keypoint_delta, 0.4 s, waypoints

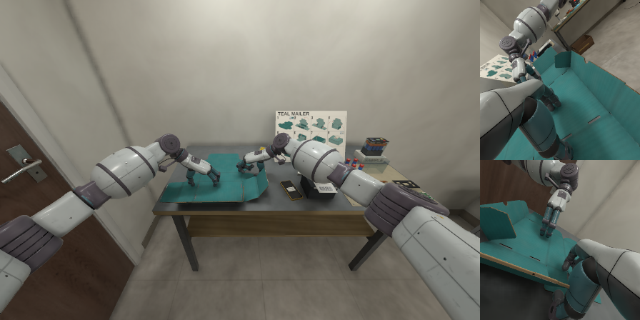R 46 548 664, -20 98 5, -96 -20 19, 30, tips 24 23 135, 25 92 135, 8 55 93. L -177 536 583, 1 99 14, -100 2 -4, 88, tips 20 -3 153, 30 -112 154, 6 -111 154. Base. Head 0 34. Camera 558, 0 56 83, 100 0 0

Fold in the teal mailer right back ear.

R495480501483498501493495499t501503498i500500499m500500499 L498513501506500500497499499t501498500i500501500m500500500 B500500500 E499500
